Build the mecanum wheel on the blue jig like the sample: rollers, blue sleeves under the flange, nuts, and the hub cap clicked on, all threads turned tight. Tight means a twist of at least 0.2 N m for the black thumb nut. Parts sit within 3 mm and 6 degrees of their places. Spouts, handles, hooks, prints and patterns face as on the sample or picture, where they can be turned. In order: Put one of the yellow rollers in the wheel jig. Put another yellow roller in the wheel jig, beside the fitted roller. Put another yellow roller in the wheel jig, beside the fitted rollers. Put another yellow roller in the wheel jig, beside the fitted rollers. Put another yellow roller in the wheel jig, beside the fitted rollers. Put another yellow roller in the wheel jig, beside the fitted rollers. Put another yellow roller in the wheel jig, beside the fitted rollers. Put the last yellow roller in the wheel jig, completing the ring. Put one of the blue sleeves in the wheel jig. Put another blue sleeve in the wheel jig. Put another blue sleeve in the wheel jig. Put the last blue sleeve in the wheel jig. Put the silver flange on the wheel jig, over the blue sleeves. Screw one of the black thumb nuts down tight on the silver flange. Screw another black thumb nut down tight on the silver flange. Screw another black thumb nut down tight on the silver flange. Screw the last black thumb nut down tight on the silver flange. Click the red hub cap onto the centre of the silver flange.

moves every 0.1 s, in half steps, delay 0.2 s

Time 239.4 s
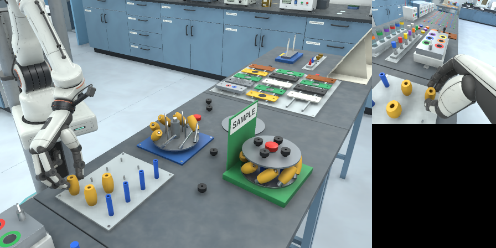C529 R417642428533591474438500422027t522541677i533589678m509590678r486557594l470555585e361522536

Rm500495500
Rt500504499i500496499m501500500
Rt500509498i499494499m500499499r500501498l500500499
Rt501512498i499493499m500497498r500500496l501500496
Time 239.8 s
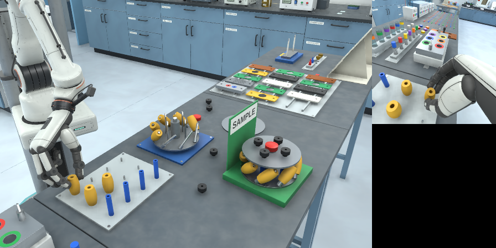C529 R417642428533591474438500422024t522540677i534587678m509584678r486557594l470555585e361522536

Rr500500496l501501496
R498488500i499493498r500500496l501501496
R498466500r500500496l501501496
R508446503500496502500t502511497m500496498r500500496
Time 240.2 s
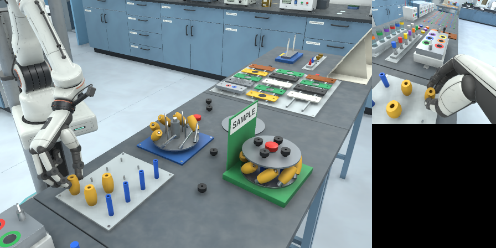C529 R417642428533591474438500422021t521542677i534586679m509585678r486557590l470556581e361522536

R525438512504492506500r500501496l500501497
R550444523509488511500t502512497i498493498m499495498r500501496l500501497
R575456535511482517500t502513497i498492498r500501496l500501497
R591470542513478521500t502514497r499501497l500501497
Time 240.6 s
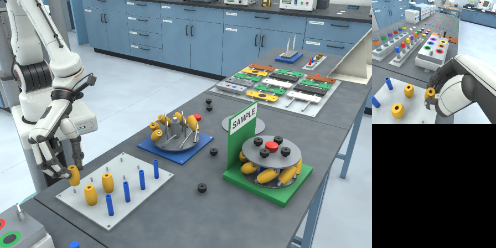C529 R419633429532591476440500420021t521542677i534585679m509585678r486557585l470557577e357521540

R595478544516476523500i499491497m500495498r499501498
R597482544515474521500r499502498l500501498
R599484543517474521500l500501499
R599486545517476521500
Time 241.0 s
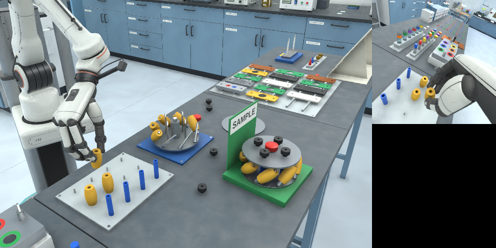C529 R437626438520597488452499412021t521543677i534586679m508585678r486558581l469559573e363522538

R597488546515476521500t502514496r500502499
R597488546515476521500
R597488546515476519500
R597490546515476519500
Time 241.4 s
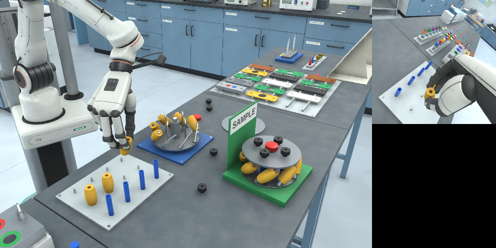C529 R457623448504600502468503405021t521543677i534585679m509585678r486560580l469560572e377526532

R595492546515476519500
R593496544515476519500
R589498540515478519500
R579500537513480517500
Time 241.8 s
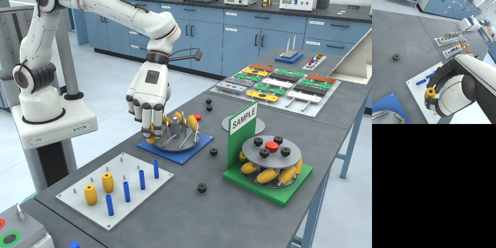C529 R478621458487598513484510402021t521543677i534585679m509585678r486561579l469560572e395535528

R564502532511484513500
R554504528511486511500
R546506523509488509500
R521516519506492506500
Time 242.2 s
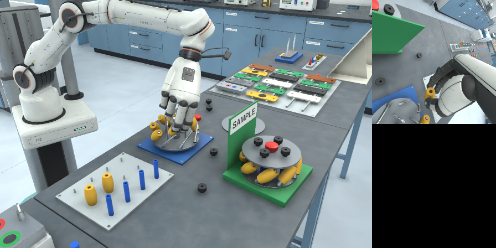C529 R495621467470594519496519402021t521543677i534585679m509585678r486561579l469560572e413552525

R495524514504496502500
R484514505
hold
R496498500
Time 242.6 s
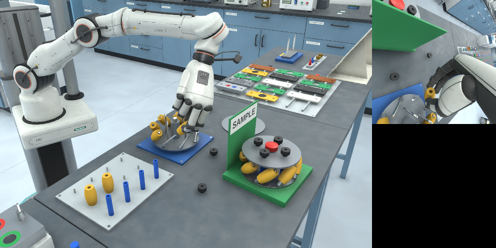C529 R500624472464591521502524403021t521543677i534585679m509585678r486561579l469560572e420561524

R498500500500500500500
hold
Rt503514496i498491497
hold
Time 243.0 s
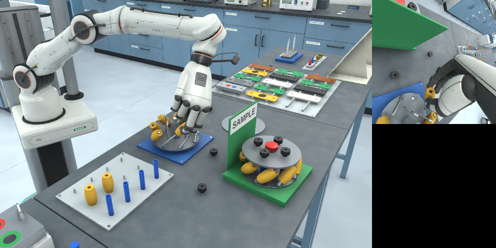C529 R500625472464591522502524403021t521543677i534585679m509585678r486561579l469560572e419559525

R490500501500500496500
R486504501502502494500
R482506503502502494500
R482512503
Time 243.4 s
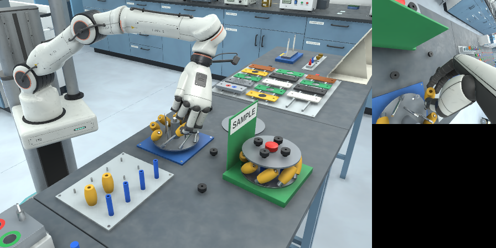C529 R499626472465591522502524403021t522543677i534586679m509585678r486561579l469560572e418558525

R480514505
R476518506
R468526506
R462534509
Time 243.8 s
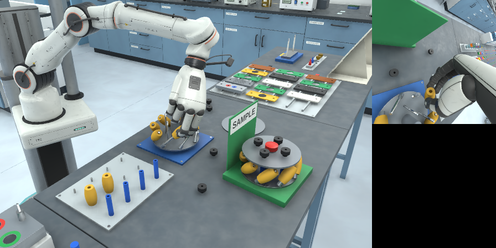C529 R496628472467592523502525403021t522543677i534586679m509585678r486561579l469560572e414552525

R464530508
R472522506
R484510503
R494502502
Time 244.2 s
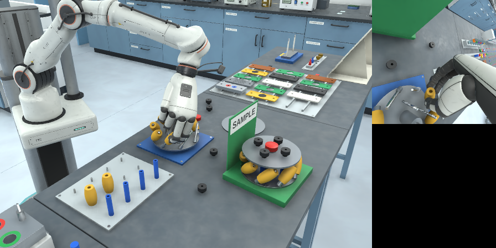C529 R489635474467592523502525403021t522543677i534585679m509585678r486561579l469560572e409547527

hold
hold
Rt502511498i498493498
Rt501504499i499497499m500498499
R498496500t500499500i500501500m500501500
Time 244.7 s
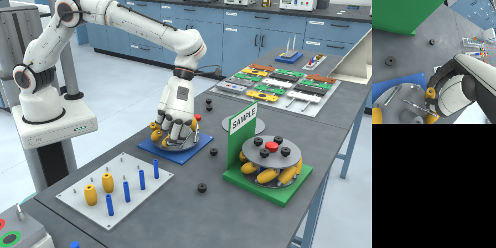C529 R488637474467592522502524403021t522543677i534585679m509585678r486561579l469560572e408545527

Rm500502500
Rt500499500i500502500m500502500
Rt500498500i500502500m500503500
Rt500495500i500506500m500506500r500499501l500499501
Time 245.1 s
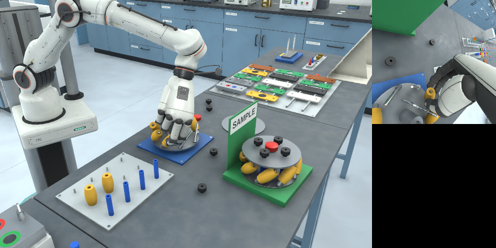C529 R488637474467592522502524403024t521541677i534587679m509586678r486561579l469560572e408545527

Rt500494500i500509499m500509500r500498506l501498505
Rt500498500i500506499r500498505l500498504
Rr500498509l501498507
Rl500500505
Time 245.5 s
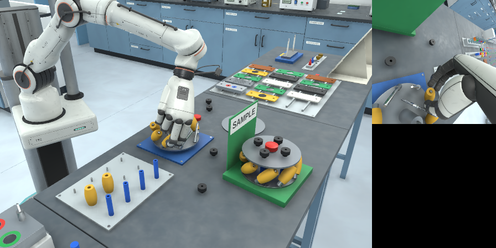C529 R488637474467592523502524403038t521536677i534595678m509594678r486559583l469558575e408545527

Rr500499507l500501504
R500496500r500500503l501500502
R512484497r500500502l501500502
R524470494r500500501l501499502
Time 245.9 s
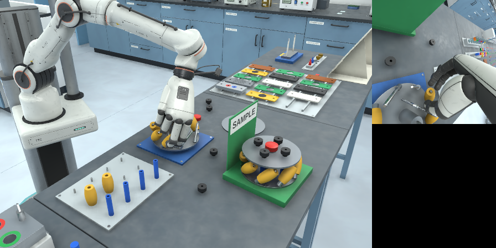C529 R488637474467592523502525403038t521537677i534596678m509596678r486557592l469557581e408545527

R515464485508492497500
R496468474518484493500
R478474467523478490500l500499501
R468480466525476488500
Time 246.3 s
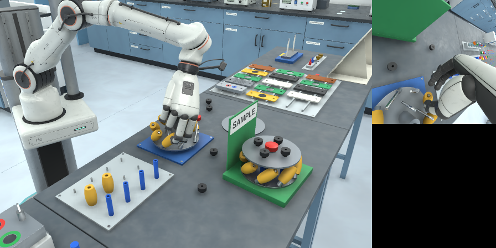C529 R492631472467591525506528404038t521537677i534596678m509596678r486557593l470556583e410548526

R462484467525476486500
R460486465523476484500
R458488465521474483500
R456488465519474479500
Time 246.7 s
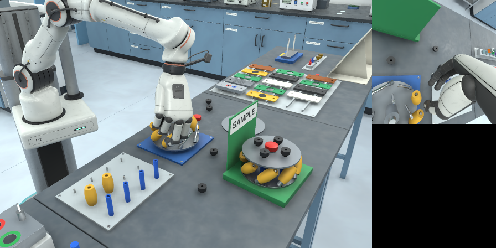C529 R485627465469588536526544414038t521537677i534596678m509596678r486557593l469555584e403543520

R456490465514476477500
R455490463512476475500
R454492465510476473500
R451492463508476471500
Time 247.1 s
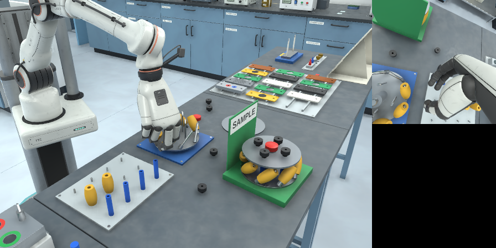C529 R477625458475587542549549428038t521537677i534596678m509596678r486557593l469555584e393538516

R447492461504478470500
R445492460500480470500
R443492460496484468500
R443492460492486466500
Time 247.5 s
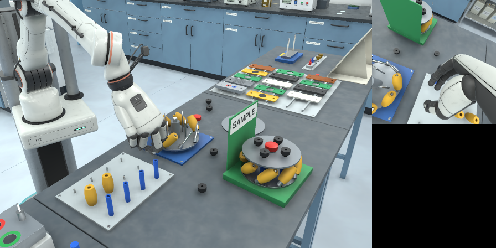C529 R467624450486590542571539441038t521537677i534596678m509596678r486557593l469555584e383534514

R441494460488488467500
R441496460484490469500
R441500462480492471500
R441502462474496474500
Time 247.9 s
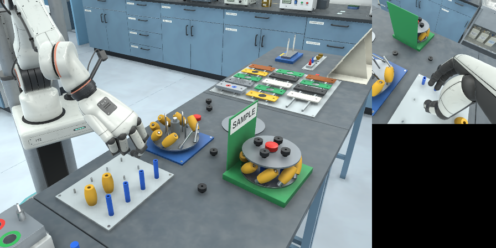C529 R456623440504594534584515448038t521537677i534596678m509596678r486557593l469555584e372529515

R441508464472500478500
R446512468473502482500
R464524478481502487500
R483534491
